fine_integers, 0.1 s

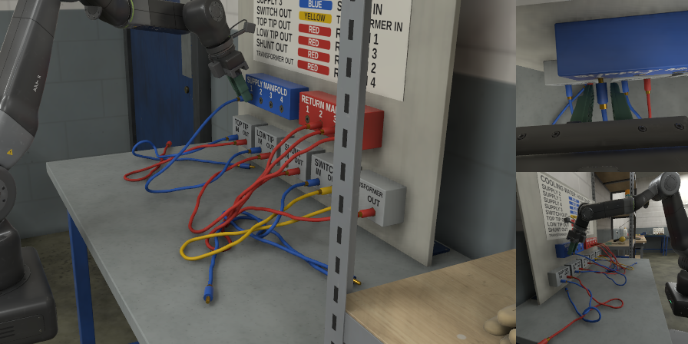R 705 199 211, 45 0 -89, 0 -100 0, 22. Base. Camera 60 -1128 498, 44 84 -31, 89 -46 1
70489,19946,21132,-30537,-18,-7325,2227,0,0,0

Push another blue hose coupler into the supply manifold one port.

70199,19969,21124,-30538,-19,-7324,2227,3,-7,-1
